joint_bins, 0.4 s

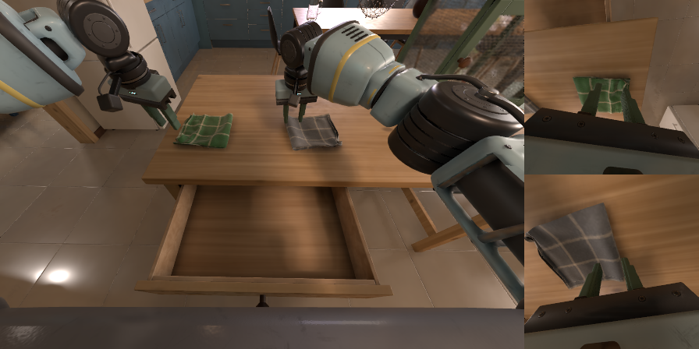R joints 125 4 -84 41 77 -90 35, 712 -99 865, 17 -7 -98, -2 100 -8, 36. L joints 130 43 -84 90 89 -90 28, 606 244 923, 19 -6 -98, 32 95 1, 36. Torso joints 302. Base. Head 0 52. Camera 221 0 1196, 62 0 -79, 0 -100 0

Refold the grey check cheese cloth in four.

126 126 128 123 128 128 124 82 128 128 128 128 128 128 128 82 128 128 128 128 128 128
